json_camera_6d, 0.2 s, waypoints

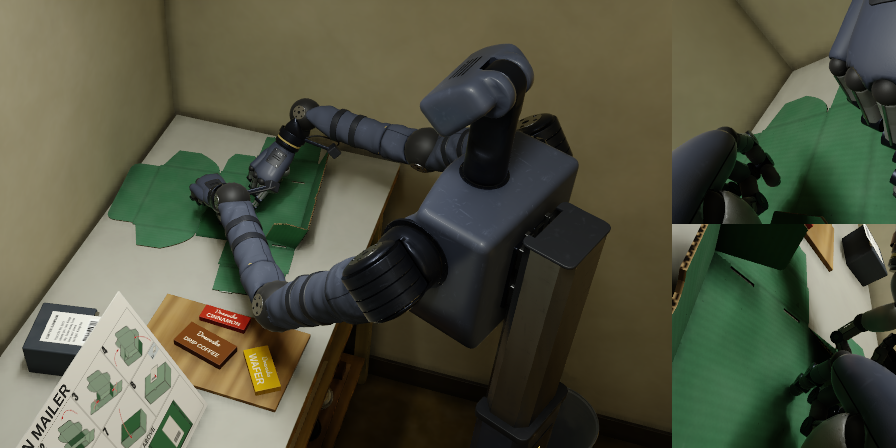R -164 -63 2226, -28 60 75, -51 57 -64, 60, tips 9 -4 124, 12 99 125, 6 44 73, -10 40 65, -22 39 58. L -276 -39 2160, -18 51 84, 42 81 -41, 24, tips 17 -20 106, 17 -73 107, 6 -44 74, -10 -40 64, -22 -39 59. Base. Camera 1486, 4 -73 -68
{"right": {"position": [-0.164, -0.063, 2.226], "rotation": [0.811, 0.565, -0.151, -0.515, 0.567, -0.643], "gripper": 0.060, "thumb": [0.009, -0.004, 0.124], "index": [0.012, 0.099, 0.125], "middle": [0.006, 0.044, 0.073], "ring": [-0.010, 0.040, 0.065], "little": [-0.022, 0.039, 0.058]}, "left": {"position": [-0.276, -0.039, 2.160], "rotation": [0.893, -0.279, 0.354, 0.416, 0.814, -0.406], "gripper": 0.024, "thumb": [0.017, -0.020, 0.106], "index": [0.017, -0.073, 0.107], "middle": [0.006, -0.044, 0.074], "ring": [-0.010, -0.040, 0.064], "little": [-0.022, -0.039, 0.059]}, "base": [0.000, 0.000, 0.000]}

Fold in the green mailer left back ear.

{"right": {"position": [-0.161, -0.052, 2.237], "rotation": [0.817, 0.552, -0.167, -0.515, 0.567, -0.643], "gripper": 0.059, "thumb": [0.015, -0.003, 0.125], "index": [0.015, 0.097, 0.125], "middle": [0.006, 0.044, 0.073], "ring": [-0.010, 0.040, 0.065], "little": [-0.021, 0.040, 0.057]}, "left": {"position": [-0.276, -0.033, 2.190], "rotation": [0.892, -0.277, 0.356, 0.401, 0.850, -0.341], "gripper": 0.025, "thumb": [0.017, -0.020, 0.107], "index": [0.017, -0.074, 0.107], "middle": [0.006, -0.044, 0.075], "ring": [-0.010, -0.040, 0.066], "little": [-0.022, -0.039, 0.059]}, "base": [0.000, 0.000, 0.000]}
